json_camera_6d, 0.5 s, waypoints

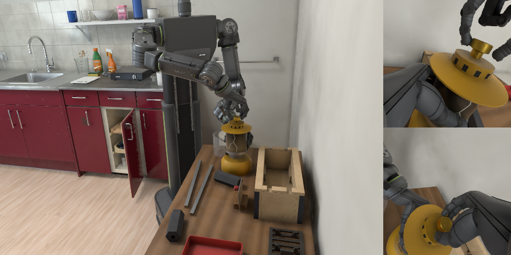R 167 -40 1155, 6 93 37, 96 -15 23, 29, tips 13 19 104, 20 60 105, 6 60 105, -8 34 53, -18 32 48. L 176 53 1198, -28 76 -59, -93 -8 35, 75, tips 13 4 104, 18 -83 105, 4 -83 105, -9 -81 102, -24 -79 90. Base. Camera 624, -5 -93 -37
{"right": {"position": [0.167, -0.040, 1.155], "rotation": [-0.268, -0.345, 0.900, 0.962, -0.150, 0.229], "gripper": 0.029, "thumb": [0.013, 0.019, 0.104], "index": [0.020, 0.060, 0.105], "middle": [0.006, 0.060, 0.105], "ring": [-0.008, 0.034, 0.053], "little": [-0.018, 0.032, 0.048]}, "left": {"position": [0.176, 0.053, 1.198], "rotation": [-0.217, -0.648, -0.730, -0.934, -0.078, 0.348], "gripper": 0.075, "thumb": [0.013, 0.004, 0.104], "index": [0.018, -0.083, 0.105], "middle": [0.004, -0.083, 0.105], "ring": [-0.009, -0.081, 0.102], "little": [-0.024, -0.079, 0.090]}, "base": [0.000, 0.000, 0.000]}

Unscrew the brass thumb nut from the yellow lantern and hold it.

{"right": {"position": [0.168, -0.039, 1.154], "rotation": [0.114, -0.372, 0.921, 0.993, 0.003, -0.122], "gripper": 0.029, "thumb": [0.013, 0.019, 0.104], "index": [0.020, 0.060, 0.105], "middle": [0.006, 0.060, 0.105], "ring": [-0.008, 0.034, 0.055], "little": [-0.017, 0.033, 0.050]}, "left": {"position": [0.175, 0.055, 1.198], "rotation": [-0.214, -0.646, -0.732, -0.935, -0.082, 0.346], "gripper": 0.060, "thumb": [0.011, -0.013, 0.106], "index": [0.017, -0.075, 0.106], "middle": [0.004, -0.078, 0.106], "ring": [-0.009, -0.077, 0.103], "little": [-0.024, -0.079, 0.090]}, "base": [0.000, 0.000, 0.000]}
